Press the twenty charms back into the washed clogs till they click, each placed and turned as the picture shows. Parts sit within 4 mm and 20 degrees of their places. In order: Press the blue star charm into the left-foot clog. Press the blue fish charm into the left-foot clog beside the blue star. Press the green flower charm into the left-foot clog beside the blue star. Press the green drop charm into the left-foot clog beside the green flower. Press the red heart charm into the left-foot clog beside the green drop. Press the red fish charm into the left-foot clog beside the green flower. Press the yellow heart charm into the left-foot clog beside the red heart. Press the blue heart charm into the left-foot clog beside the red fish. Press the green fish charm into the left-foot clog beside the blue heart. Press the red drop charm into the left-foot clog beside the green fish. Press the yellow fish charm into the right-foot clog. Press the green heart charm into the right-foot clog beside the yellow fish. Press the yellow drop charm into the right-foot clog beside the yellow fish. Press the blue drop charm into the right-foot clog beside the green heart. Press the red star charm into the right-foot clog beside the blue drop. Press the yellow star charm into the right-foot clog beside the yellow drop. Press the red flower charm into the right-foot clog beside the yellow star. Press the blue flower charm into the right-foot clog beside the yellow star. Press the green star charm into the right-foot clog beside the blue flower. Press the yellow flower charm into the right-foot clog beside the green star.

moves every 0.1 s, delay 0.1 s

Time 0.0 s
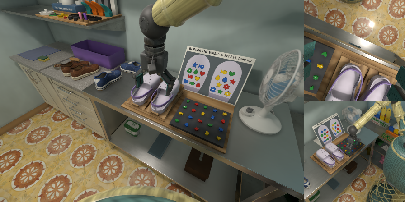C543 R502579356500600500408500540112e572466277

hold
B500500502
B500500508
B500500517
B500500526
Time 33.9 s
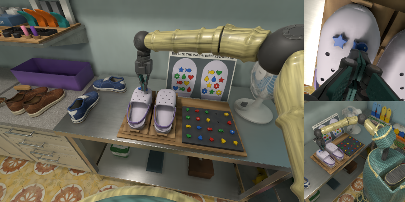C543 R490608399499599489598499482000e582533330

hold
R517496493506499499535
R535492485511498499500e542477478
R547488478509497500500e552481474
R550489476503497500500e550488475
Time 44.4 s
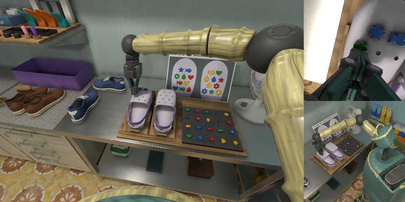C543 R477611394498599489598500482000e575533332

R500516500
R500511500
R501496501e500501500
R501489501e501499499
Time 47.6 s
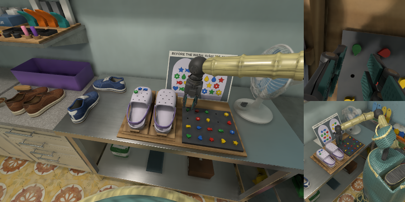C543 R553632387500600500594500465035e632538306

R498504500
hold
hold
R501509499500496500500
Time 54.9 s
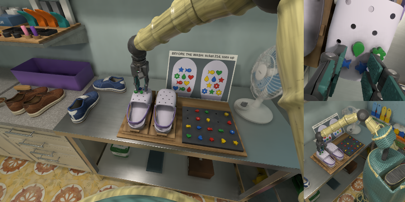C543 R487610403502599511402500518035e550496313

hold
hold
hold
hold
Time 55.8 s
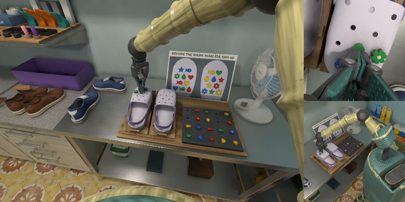C543 R487611403502599511402500518000e549496314

R499510500
R499496500
R499489500
R500490499
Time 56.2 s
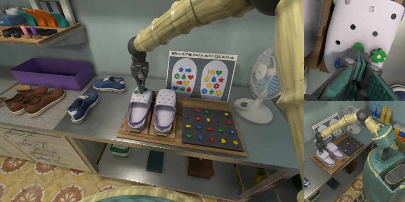C543 R486610403502599510402500518000e550497313

R501495499
hold
hold
hold
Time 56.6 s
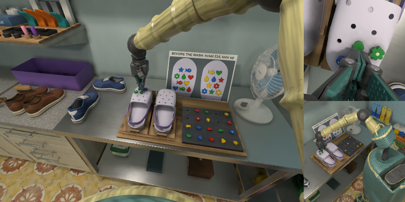C543 R487609403502599511402500518000e550495313

hold
hold
R501500501
hold
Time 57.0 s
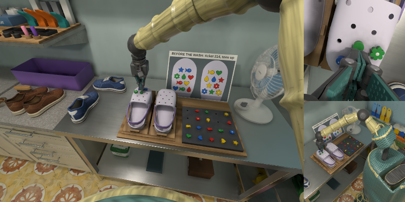C543 R487609403502599511402500518000e550495313

hold
hold
R519498494494499501535
R539496488489499502500e543505502
R554496485492500502500e550499495
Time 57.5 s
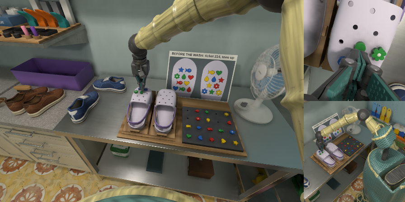C543 R493608401502600505402501517008e560496313

R559498484497500501500e547491486
R557498482499499500500e544487482
R556499483e542489481
R558502484e542491481
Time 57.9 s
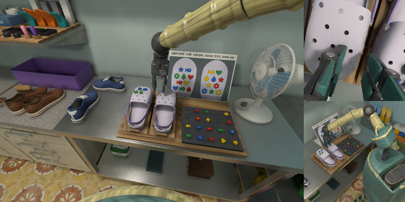C543 R517607394500600501401500517035e579492306

R559504484e541494481
R559504484500499500500e540495479
R557505483e539497479
R557507483499499499500e538499480
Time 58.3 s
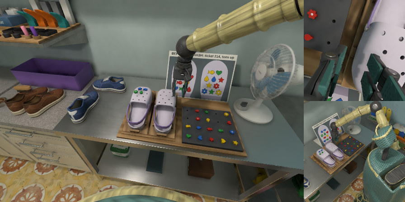C543 R542609387499600501401499516035e597489297

R556509485e536502481
R555511485e535504481
R556512484500499499500e535505479
R555513484e533506480
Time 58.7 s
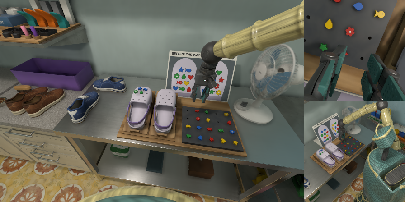C543 R564613381500600500401500515035e609490290

R555516484e532508481
R554519485500499500500e531510483
R552523486e530513485
R546525487e525514490
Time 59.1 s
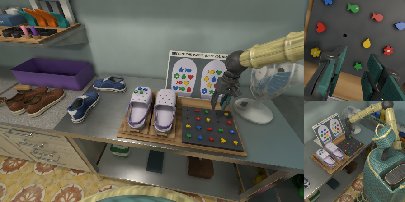C543 R591621373499600501401499513035e627496280

R537527489e520514494
R523525493500499499500e512513500
R513521496
R505511499
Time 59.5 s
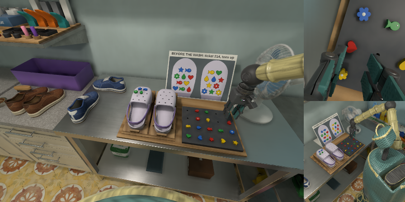C543 R604631369499600500401499513035e633500278

R501503500
hold
hold
R499508502500499500500
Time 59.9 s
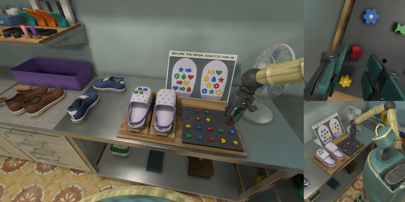C543 R606634369500600500401500512035e634502279

R499517502
R500517502500499500500
R500511501
R499504500
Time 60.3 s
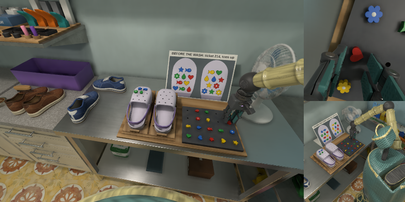C543 R606640369500600500401500511035e634504282

R499501499
hold
hold
R500499500500500500480
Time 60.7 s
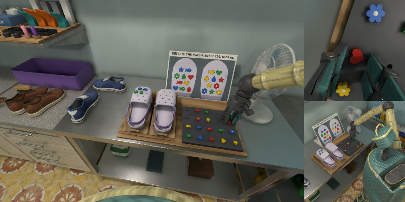C543 R606641369500600501401500511035e633505283

hold
hold
R499500500
R499498500500500500494
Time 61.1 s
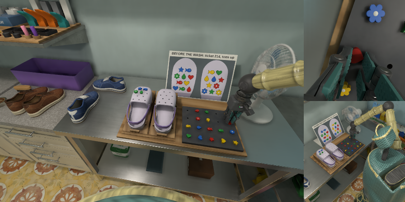C543 R606641369500600501401500511019e634505283

R499487500e502496494
R499475500499499500500e502491489
R492465502499493500500e500488488
R481461504500487500500e497488490
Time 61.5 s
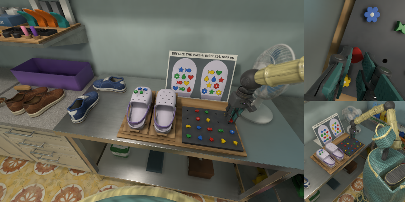C543 R605634369500600500400500509019e634503280

R467463508500483500500e491488497
R455467511500481500500e486491506
R449473513500481500500e482494513
R447478513500481500500e480496516
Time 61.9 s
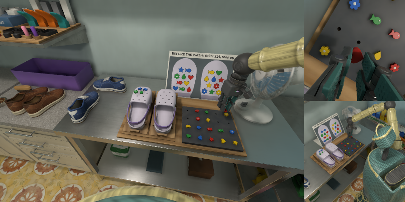C543 R590618373500600500401500483019e630498279

R445482512500480500500e479498519
R444485513500480500500e478500521
R443488514500481501500e476502524
R442490514500481501500e475504525
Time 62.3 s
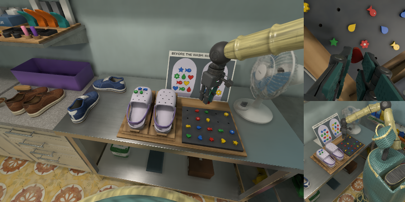C543 R566610379501600500411501454019e620496287

R443491514500480501500e474505525
R443492513500480500500e472507525
R442493513500481500500e471508525
R442494514500481501500e469509525
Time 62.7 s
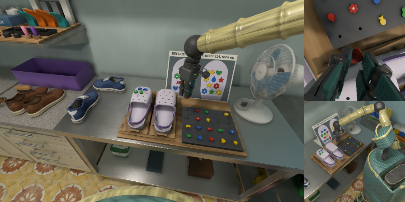C543 R537606386501600500431500428019e605499301

R442496514500480501500e468510526
R442497513500480501500e467512525
R442499513501481500500e465514525
R443500513501481500500
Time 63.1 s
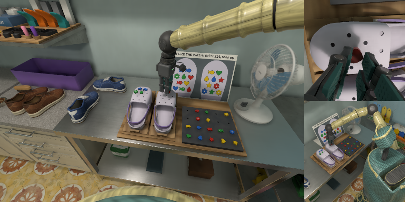C543 R515605391500600499452499412019e594502310

R447500512500482501500
R453501511500484501500
R464501508501488501500e476513514
R475501506501492500500e484510510
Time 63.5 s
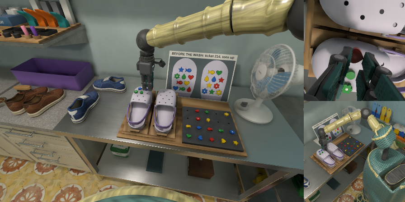C543 R493605396500600499477499403019e578509319

R487500503501496500500
hold
hold
hold
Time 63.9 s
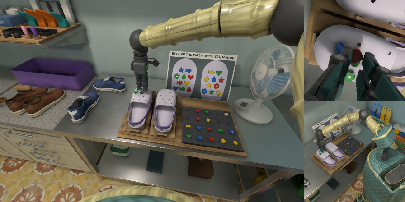C543 R488605398500600500482500402019e573511322

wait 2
R500500500
hold
R501501500
hold
R500500500
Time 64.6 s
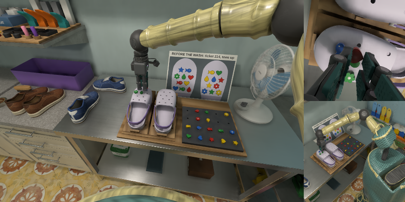C543 R489605398500600500482500402019e573511322

hold
R501502499
R504506497
R505510496
R503511498
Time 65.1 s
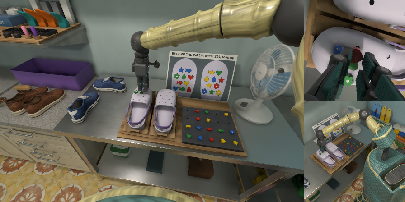C543 R490607397501600500482500402019e574512322

R500510500
R499508500
R500505500
hold
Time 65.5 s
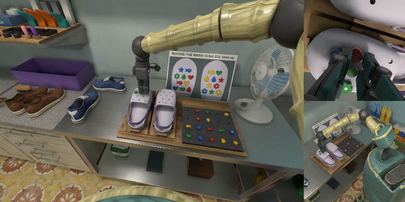C543 R490612397501600500481500402019e574513322

hold
hold
R499500500500500500516
hold
hold
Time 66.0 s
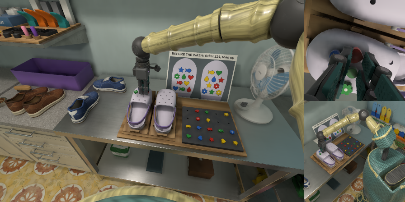C543 R490612397500600500481500402020e574513323

R500500500
R499498500500500504500
R496495501501500509500
R496494501502500510500
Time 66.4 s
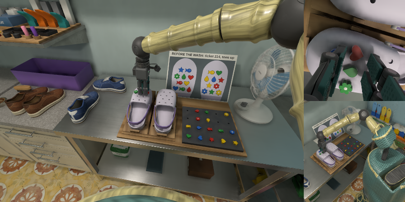C543 R490611397498600500482500402035e576513322

hold
hold
hold
hold
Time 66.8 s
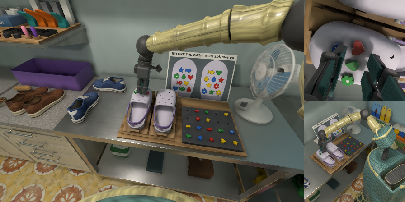C543 R489610397489599502482500402035e580514322

R501500500500500500465
hold
hold
hold
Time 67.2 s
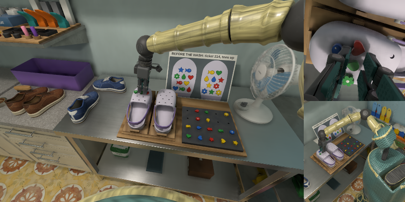C543 R489610397490599502482500402000e581515322

hold
hold
R499503500
R499509500e501507503
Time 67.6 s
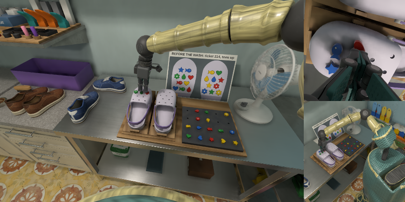C543 R489610397490599502482500402000e581515322

R499513500
R500515500
R499509500
R499495500
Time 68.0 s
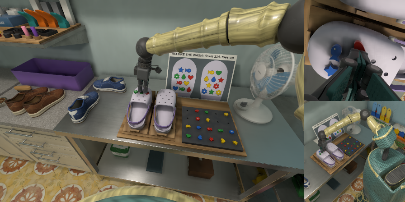C542 R488612398490599502482501402000e580516324

R500488500
hold
R500495499
R499499500
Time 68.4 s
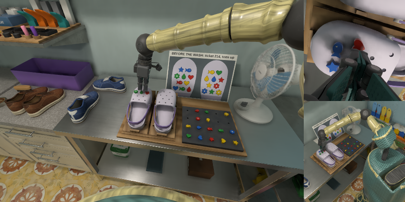C543 R488608397490599502482500402000e580514322

hold
hold
hold
hold
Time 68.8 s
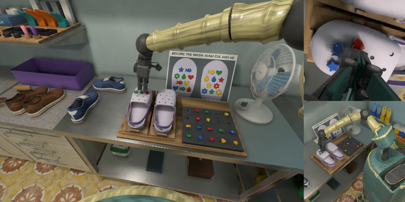C543 R488608397490599502482500402000e580514322

R500500500
hold
hold
R519497491498508494535e503488492
R540494483497517489500e506475483
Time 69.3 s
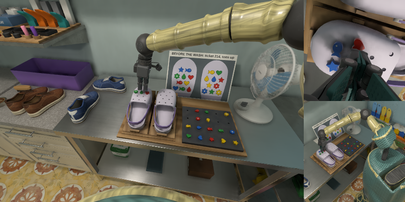C543 R489608397491600502480500402000e581512320

R551493478498522492500e519471476
R555494476499524497500e531473472
R558497475499524500500e536476469
R558499475499525500500e535478468
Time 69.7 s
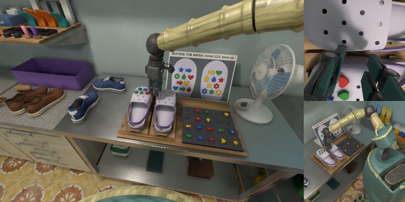C543 R511606387500600500449500414035e592500309

R557501475499525499500e533480467
R556503475500525499500e531482468
R556507476500525500500e529485468
R557510476499525500500e527487469
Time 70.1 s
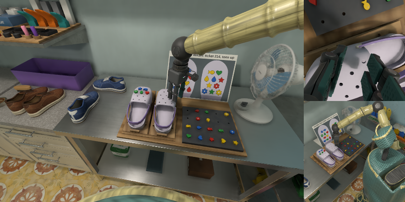C543 R536607376500600501421500439035e607492294

R556513476499525499500e524490472
R553517477499525499500e521492474
R551523477499525500500e517495479
R547528479500524500500e513497485
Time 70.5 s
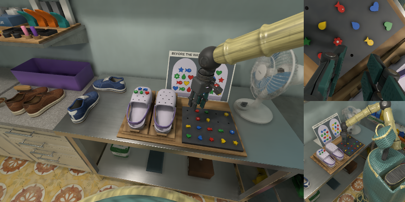C543 R557613367500600500405500468035e614489285

R539534483500522499500e507500495
R528536488500520499500e500504504
R516532493499516499500e495505510
R507525496500511499500e493504512
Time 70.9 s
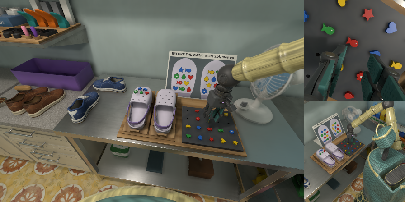C543 R574627359499600500400499502035e618490282

R502514498500505499500e494502508
hold
R499499500500500500500
R499499501
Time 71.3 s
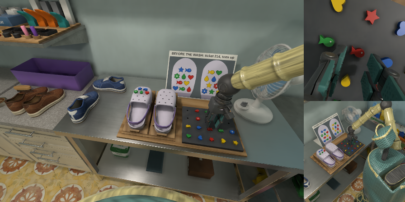C543 R576634358500600500401500512035e617491285

R499501501
R499509501
R499517501500499500500
R500517501
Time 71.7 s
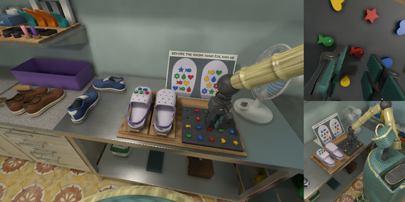C543 R576637359500600500401500512035e616493287

R500511501
R499504500
hold
hold
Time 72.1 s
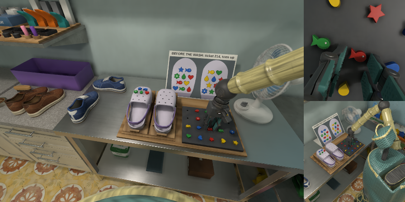C543 R576641359500600500401500511035e615494289

R500500500
hold
hold
R500500500500500500485
hold
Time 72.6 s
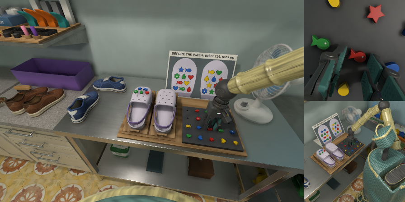C543 R576641359500600500401500511035e615494289

hold
hold
hold
R499499500500500500493
R499493500500500500504
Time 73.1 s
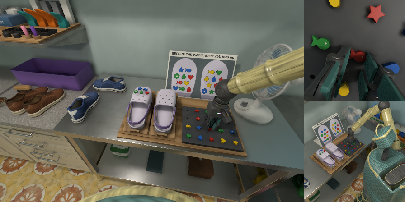C543 R576641359500600500401500511024e615494289

R500481500
R498470500500492500500e509491482
R493463501500479500500e516495480
R486462504500469500500e517499484
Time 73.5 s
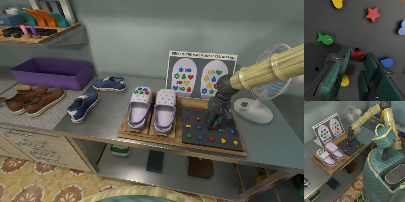C543 R575631359500600500400500502024e619491282

R475462508500463500500e512502492
R465466510500461500500e505505501
R459471512500460500500e499508509
R455478512500459500500e495510516
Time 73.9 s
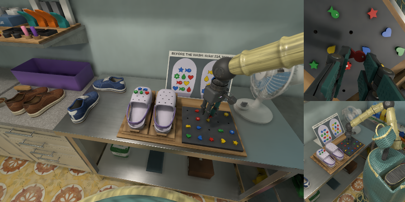C543 R566617362500600500410500456024e622491281

R453483512500460500500e492512521
R452486513500460500500e489514525
R451488514500460501500e486515527
R450491514500460501500e483516529
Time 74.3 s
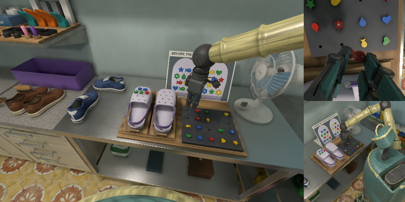C543 R543608368501600500459500409024e616498292

R449493513500460500500e481517530
R450495513500460500500e479518530
R450496513500460501500e477519529
R450497513500460501500e475520529
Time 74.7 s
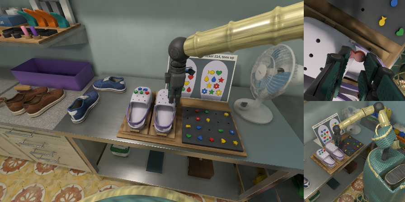C543 R524605373501600500512500401024e609503302

R450498513500460500500e473522529
R450500514501460500500
R450501514501460501500
R452501512500461501500e469522524
